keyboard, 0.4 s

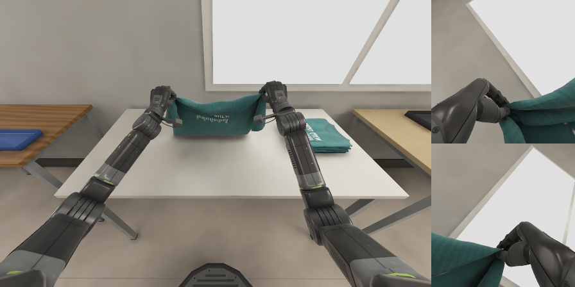R 201 280 618, -12 44 89, -5 -90 43, 0, tips 16 39 125, 22 51 126, 4 49 125, -12 47 122, -28 49 109. L -190 305 632, 13 44 89, -6 90 -44, 0, tips 15 -38 125, 21 -52 126, 4 -54 126, -13 -47 122, -28 -49 109. Base. Head 0 42. Camera 1430, 0 68 73, 100 0 0

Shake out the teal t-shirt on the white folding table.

R> a1 f27 s30 k2 e1 L> a1 f25 s27 k2 q1 x1
